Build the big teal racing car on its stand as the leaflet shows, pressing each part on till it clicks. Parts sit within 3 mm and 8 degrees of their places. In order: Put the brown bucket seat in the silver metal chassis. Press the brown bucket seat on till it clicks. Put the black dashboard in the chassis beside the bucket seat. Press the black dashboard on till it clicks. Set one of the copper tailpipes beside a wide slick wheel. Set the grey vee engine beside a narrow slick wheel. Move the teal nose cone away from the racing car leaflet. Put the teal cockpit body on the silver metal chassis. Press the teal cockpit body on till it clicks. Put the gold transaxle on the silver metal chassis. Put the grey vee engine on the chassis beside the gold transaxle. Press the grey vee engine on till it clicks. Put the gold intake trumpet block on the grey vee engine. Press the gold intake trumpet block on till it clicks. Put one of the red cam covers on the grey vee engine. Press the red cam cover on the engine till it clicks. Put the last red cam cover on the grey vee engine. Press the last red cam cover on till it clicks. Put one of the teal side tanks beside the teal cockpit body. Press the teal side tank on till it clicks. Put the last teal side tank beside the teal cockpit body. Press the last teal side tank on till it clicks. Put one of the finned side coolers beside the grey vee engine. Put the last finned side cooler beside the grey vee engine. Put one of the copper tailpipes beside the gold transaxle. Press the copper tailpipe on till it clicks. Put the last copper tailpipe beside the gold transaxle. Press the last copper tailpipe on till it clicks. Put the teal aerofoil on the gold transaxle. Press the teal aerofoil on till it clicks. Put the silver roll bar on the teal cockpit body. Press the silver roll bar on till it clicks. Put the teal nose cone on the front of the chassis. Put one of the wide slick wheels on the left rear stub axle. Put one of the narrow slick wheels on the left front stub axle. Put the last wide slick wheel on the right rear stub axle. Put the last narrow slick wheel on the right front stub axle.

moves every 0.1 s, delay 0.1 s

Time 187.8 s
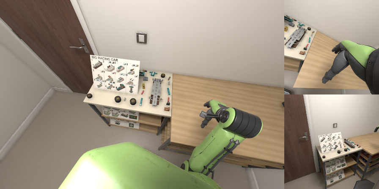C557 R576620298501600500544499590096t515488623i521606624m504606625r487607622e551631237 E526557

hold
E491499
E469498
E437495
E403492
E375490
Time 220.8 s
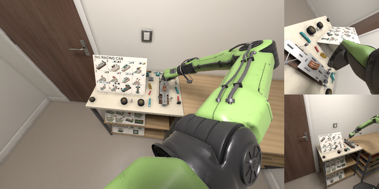C552 R545638392499591541400495507000t515537624i516557626m507543574r490540566e588546322 E462552

R499488498e501486499
hold
hold
hold
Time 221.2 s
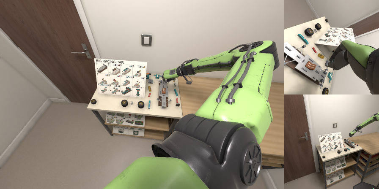C552 R545640392500591542400496508000t515537624i516557626m507543574r490540566e589548322 E462552

hold
hold
R506508494499500500500t500493500i499507500
R514517488498501500500t500484500i499516499
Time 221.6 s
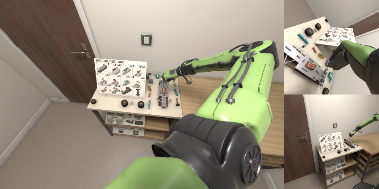C552 R545640392499591542400496508000t515537624i516557626m507543574r490540566e589549321 E462552

R522525481496501499500t500483500i499517500
R526529477495501499500
R528531473495501499500
R528530471495501499500i500502500
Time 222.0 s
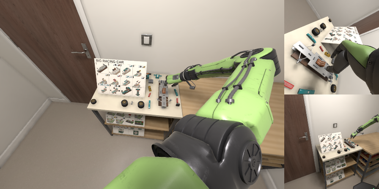C552 R554651383501593536400497509024t515520624i515574626m507543574r490540566e593555317 E462552

R529528470494501499500
R528526470494502499500
R524522473495502499500
R520518477
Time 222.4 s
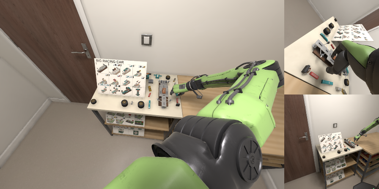C552 R566662371503596529401499511026t514518624i515575626m507543574r490540566e597560311 E462552

R515512482498501500500
R510508486498501500500
R505504493
hold
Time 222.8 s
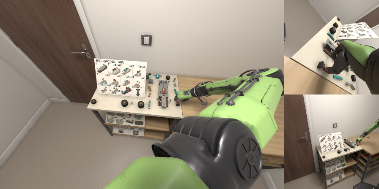C552 R572667364503596526401499513026t514518624i515575626m507543574r490540566e599563308 E462552

R500500500
hold
hold
R500499500499500500500
R501499501
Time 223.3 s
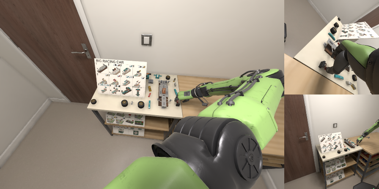C552 R572667363503597526401500513026t514518624i515575626m507543574r490540566e599563308 E462552

R501499501499500499500
hold
hold
hold
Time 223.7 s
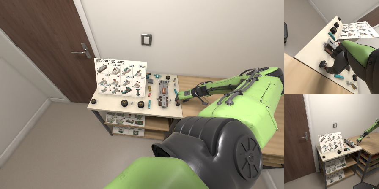C552 R573667364504597525401501513026t514518624i515575626m507543574r490540566e599562309 E462552

R499502500
R499509500e500509499
R500517500e500518499
R500523500e501523499
R500524501e501524499
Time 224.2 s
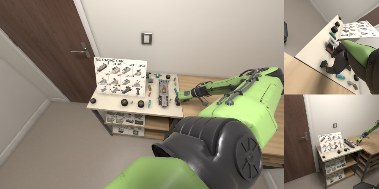C552 R573667364504597525401501513026t514518624i515575626m507543574r490540566e599564309 E462552

R500521501e500522500
R500513501e500514500
hold
hold
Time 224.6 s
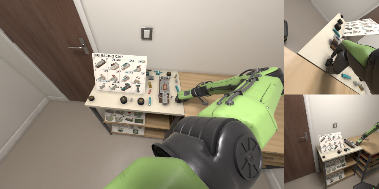C552 R572667364504597525401501513026t514518624i515575626m507543574r490540566e599562309 E462552

hold
hold
hold
Rt500505500i500494500
hold
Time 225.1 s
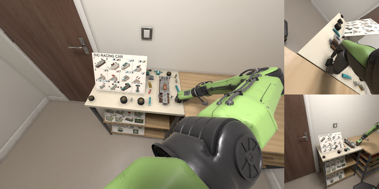C552 R573667364504597525401501513026t514519624i515575626m507543574r490540566e599562309 E462552

Rt500505500i500494500
Rt500504500i500494500
Rt500504500i500494500
Ri500494500
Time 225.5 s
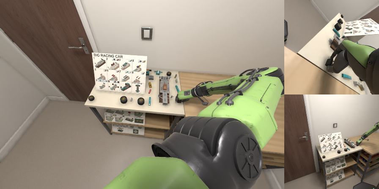C552 R573667364504597525401501513016t515525624i515568626m507543574r490540566e599562309 E462552

Rt500501500
Rt501506499i501492498r500500499
Rt501514496i502485495m500500497r500500497
Rt502521494i503480493
Ri503482493m500500497r500500497
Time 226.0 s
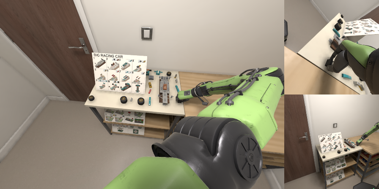C552 R573667364504597525401501513013t515526624i515564625m507543572r490540564e599562309 E462552

Rt502521494i503481493m500500497r500500497
Rm500500497
Rm500500497r500500497
hold
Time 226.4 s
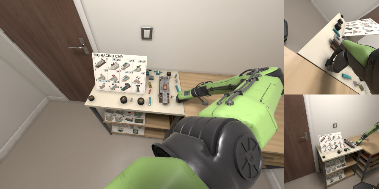C552 R573667364504597525401501513013t515526624i515563625m507544569r490540561e599562309 E462552

R499497499m500500497r500501497
R499491499e500491500
R500483500e500484500
R500480500m500501497r500501498e500481500
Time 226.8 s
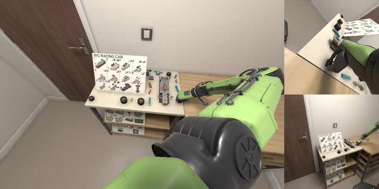C552 R572667364504597525401501513013t515526624i515563625m507544566r490541558e599561309 E462552

R500484499e500485499
R500492499
hold
hold
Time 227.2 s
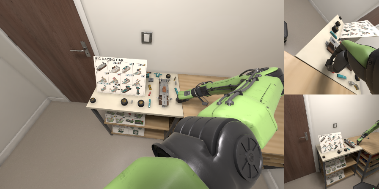C552 R573667364504597525401501513013t515526624i515563625m507545563r490542556e599562309 E462552

hold
hold
R500495511503501498500
R500490523505502495500
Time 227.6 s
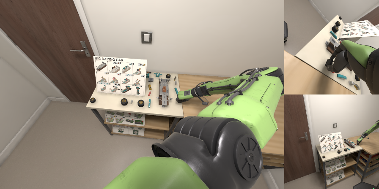C552 R573667364504597525401501513013t515526624i515563625m507545563r490542556e599562309 E462552

R500485536508503492500
R499480543509504491500
R496475546510504491500
R491473543510503493500
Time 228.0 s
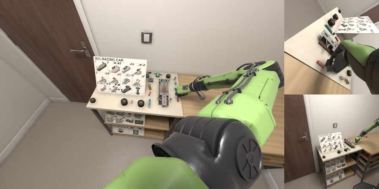C552 R573660380516592535402510518013t515526624i515563625m507545563r490542556e594556316 E462552

R479474534507502497500
R467476522502501501500
R458483503496499505500
R455489488492497509500
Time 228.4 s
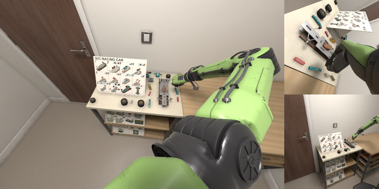C552 R563649392519589541403511521013t515526624i515563625m507545563r490542556e588549322 E462552

R460494480491496509500
R469497480492496508500
R477498483493497506500
R484498488495498504500
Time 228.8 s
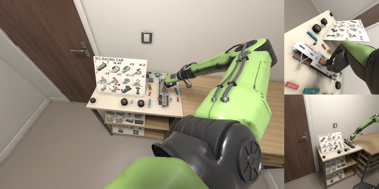C552 R547648385507595530401502516013t515526624i515563625m507545563r490542556e587547324 E462552

R491498494497499502500
R497499498
hold
hold
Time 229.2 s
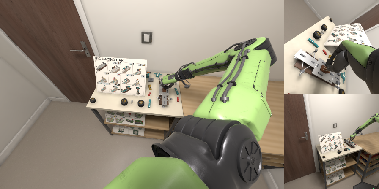C552 R544647382504596527401500514013t515526624i515563625m507545563r490542556e586547324 E462552

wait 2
R500505500e500506500
R500513500e500514500
R500522500e500520500
R500526500e500523500
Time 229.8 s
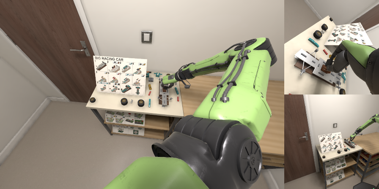C552 R544647382504596527401500514013t515526624i515563625m507545563r490542556e586548324 E462552

R499527500e500524500
R499523501e500523500
R499516501e499518501
R499507501e499509501
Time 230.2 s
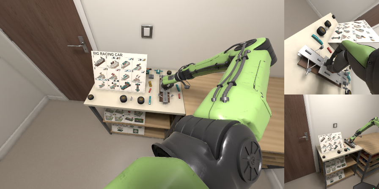C552 R544648382504596527401501514013t515526624i515563625m507545563r490542556e586548324 E462552

hold
R500499499
hold
hold
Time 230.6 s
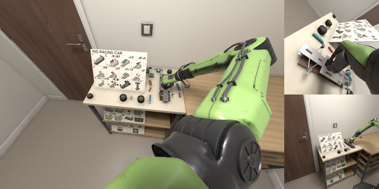C552 R544647382504596527401500514013t515526624i515563625m507545563r490542556e586547324 E462552

hold
R501500500499500500500
hold
hold
hold
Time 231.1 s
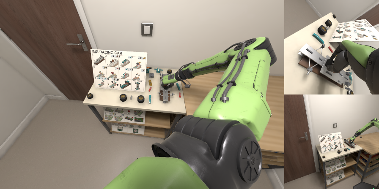C552 R544647382504596526401500514013t515526624i515563625m507545563r490542556e586547324 E462552

R500501500
R500504500
R500505500
hold
R500501500
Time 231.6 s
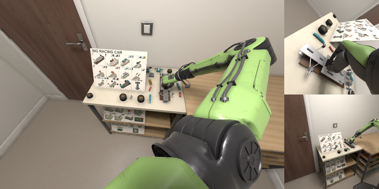C552 R544647382504597526401500514013t515526624i515563625m507545563r490542556e586547324 E462552

hold
hold
Rt501511498i502491498
Rt500499500i500499500
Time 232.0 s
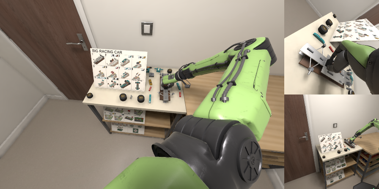C552 R544647382504596526401500514013t515526624i515564625m507545563r490542556e586547324 E462552

Rt500498500i500501500
Rt500497500i500502500
Rt500497500i500503500
hold
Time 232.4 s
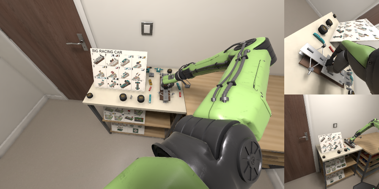C552 R545647382504596526401500514018t514523624i515566626m507545563r490542556e586547324 E462552

Rt500499500
Ri500503500m500499505r500499504
Rt501501500m500499506r500498506
R499500500m499500506r500498506
Rm499500506r500499506
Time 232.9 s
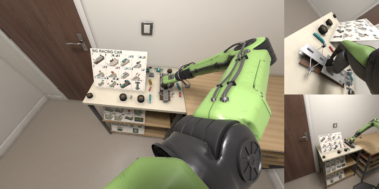C552 R545647382504596526401501514020t515522624i515570626m507544568r490540560e586547324 E462552

Rm499500505
Rm500499503r500500503
Rm500500502
hold
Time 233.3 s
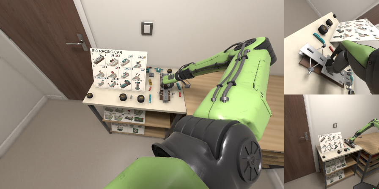C552 R544647382504596526401501514019t515523624i515571626m506543573r490540566e586547324 E462552

R500498500
R500492500e501493499
R500485500e501487499
R500483499e501484499
R500489499e501490499
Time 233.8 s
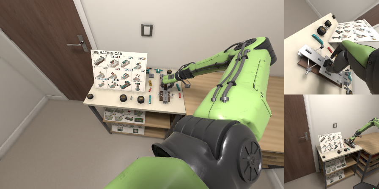C552 R544647382504596526401500514019t515523624i515571626m506543574r490540566e586547324 E462552

hold
hold
hold
hold
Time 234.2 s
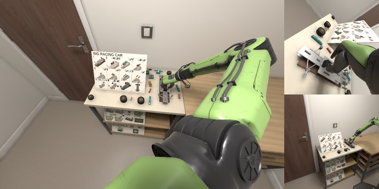C552 R544647382504597526401500514019t515523624i515571626m506543574r490540566e586547324 E462552

Rt500501500i500498500
Rt500509500i500490500
Rt500512500i501487500
Rt500512500i501491500
Rt500504500i501494500
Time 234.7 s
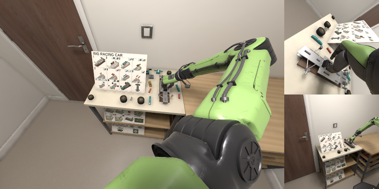C552 R544647382504596526401500514006t515532624i516561626m506543574r490540566e586547324 E462552

Rt500501500
Rt500504499i500492498
Rt500502500i500499499
hold
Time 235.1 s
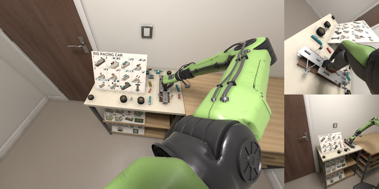C552 R544647382504596526401500514000t515536624i516554625m506543574r490540566e586547324 E462552

hold
hold
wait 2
R500501500
R500502500
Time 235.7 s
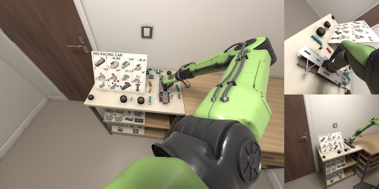C552 R544647382504596526401500514000t515536624i516557625m506543574r490540566e586547324 E462552

R500503500
R499503500
R499503500
R500503500
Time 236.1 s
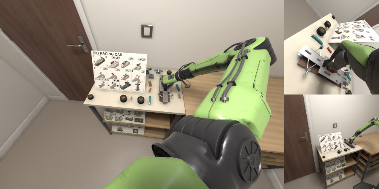C552 R544647382504596526401500514000t515536624i516556625m506543574r490540566e586547324 E462552

R500505499i499501501
R500507499
R501509499
R500502502t501502500i499503501e500500500
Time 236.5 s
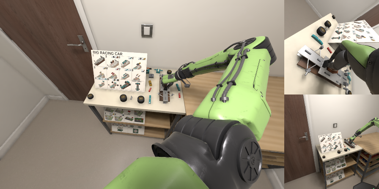C551 R544646383504596527401500514000t514535625i516554625m506543574r490540566e585546326 E462552

Ri499504501e501499499
Ri499505501
Ri500501500
hold
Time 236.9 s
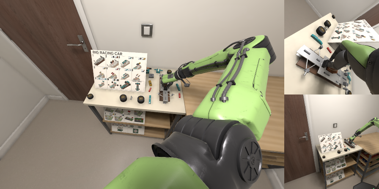C552 R544646383505596526401501514000t514537625i516558626m506543574r490540566e585546325 E462552

R501501500i500499500
R501497500e502497499
R501490499e502489499
R500482499e502482499
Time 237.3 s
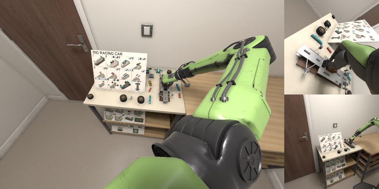C552 R544647383504597526401501514000t515537625i516557626m506543574r490540566e585546324 E462552

R500478498e501479499
R500482499e501483500
R500491499t500499500e500491500
hold
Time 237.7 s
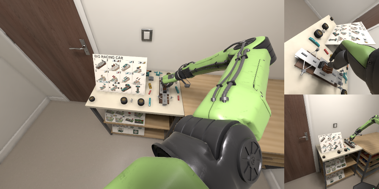C552 R544647383504596526401500514000t515537625i516557626m506543574r490540566e586547325 E462552

hold
hold
hold
R510502504501501499500t500498500i500502500
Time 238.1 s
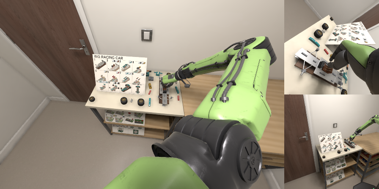C552 R544647382504597526401500514000t515536625i516557626m506543574r490540566e586546324 E462552

R523505507502502497500t500489500i499511500
R537509510502504495500t500481500i499519500
R545509512503505494500t500480500i499520500
R549508511503505494500
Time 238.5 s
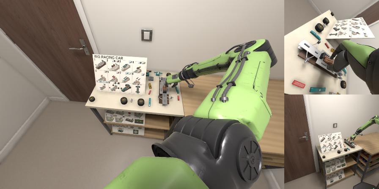C552 R558650386511595529402506519024t515520625i515574626m506543574r490540566e588549323 E462552

R550506508502505494500i500506499
R551505507502505493500
R552505505502505492500
R552504503502505492500
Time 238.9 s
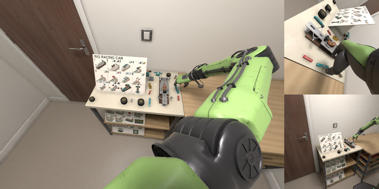C552 R580652390522593530405514526033t515514625i515580625m506543574r490540566e590552320 E462552

R551502500502504493500
R551500499502504493500
R552499497502504492500
R551498495502504492500
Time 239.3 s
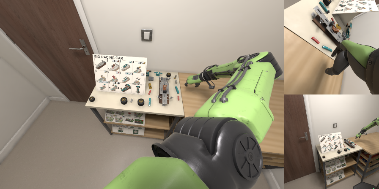C552 R602652389533589532408523532033t515514625i515580625m506543574r490540566e593555317 E462552

R549496494501504492500
R543495493501504493500
R536495493501503494500
R527496494501502495500
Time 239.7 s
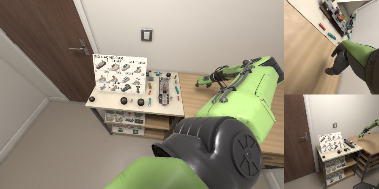C552 R620650386543585531412530537033t515514625i515580625m506543574r490540566e595558314 E462552

R519497496500502496500
R509498498
hold
hold
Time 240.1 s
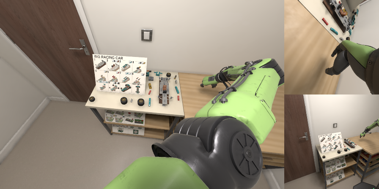C552 R626649385546583530414533539033t515514625i515580625m506543574r490540566e596558314 E462552

R500500500
hold
B507500503
B519500507
B533500513
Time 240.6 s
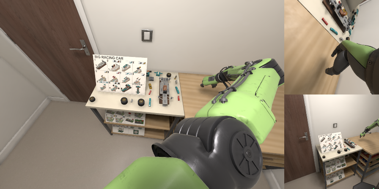C551 R625649386546583531414533539033t515514625i515580625m506543574r490540566e594558315 E462552

B544501519
B554501524
R497500502 B561502525
B565502525
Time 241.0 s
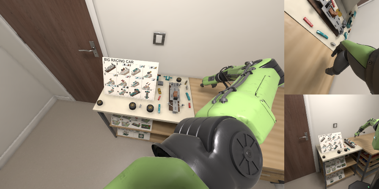C552 R626649385546583530414533539033t515514625i515580625m506543574r490540566e596558314 E462552

B566502526
B564501524
B558501522
B550501520
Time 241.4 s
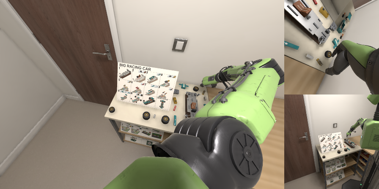C552 R626649385546583530414534539033t515514625i515580625m506543574r490540566e596558313 E462552

B539501516
R502499498 B526500510
B512500504
hold
